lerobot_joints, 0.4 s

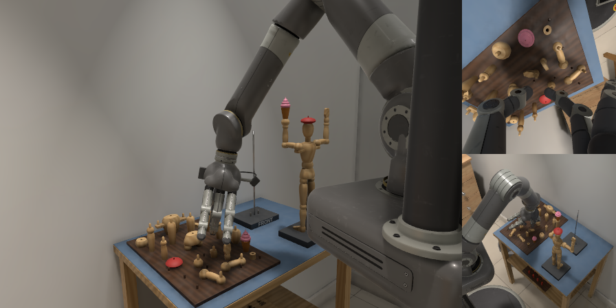R joints 6 37 30 119 -19 29 -138, 491 225 106, -1 23 -97, -94 33 9, 21, tips 0 -24 175, 30 122 159, 0 20 178, -30 122 159. Torso joints 791. Camera -278 472 454, 91 -36 -19, -37 -93 -3
{"j1.pos": 5.6, "j2.pos": 36.7, "j3.pos": 30.3, "j4.pos": 118.9, "j5.pos": -19.2, "j6.pos": 29.1, "j7.pos": -138.1, "grip.pos": 14, "thumb_x.pos": 0.0, "thumb_y.pos": -24.0, "thumb_z.pos": 175.5, "index_x.pos": 30.3, "index_y.pos": 122.4, "index_z.pos": 159.1, "middle_x.pos": 0.0, "middle_y.pos": 20.4, "middle_z.pos": 177.8, "ring_x.pos": -30.3, "ring_y.pos": 122.4, "ring_z.pos": 159.1, "t1.pos": 791.5}

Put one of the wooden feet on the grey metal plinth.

{"j1.pos": 3.7, "j2.pos": 40.3, "j3.pos": 28.1, "j4.pos": 118.5, "j5.pos": -20.2, "j6.pos": 25.3, "j7.pos": -136.1, "grip.pos": 14, "thumb_x.pos": 0.0, "thumb_y.pos": -22.8, "thumb_z.pos": 175.8, "index_x.pos": 30.3, "index_y.pos": 125.7, "index_z.pos": 155.9, "middle_x.pos": 0.0, "middle_y.pos": 21.3, "middle_z.pos": 178.0, "ring_x.pos": -30.3, "ring_y.pos": 125.7, "ring_z.pos": 155.8, "t1.pos": 791.5}
